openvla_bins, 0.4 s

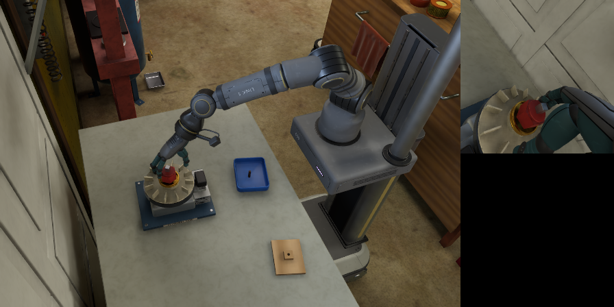R -159 42 1113, -4 65 75, -87 34 -35, 67, tips 12 0 105, 18 81 105, 3 79 105. Base. Camera 1011, 4 -65 -76

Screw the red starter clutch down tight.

137 114 141 128 128 128 206 128 128 128 127 126 129 128 128 128 128 128 128
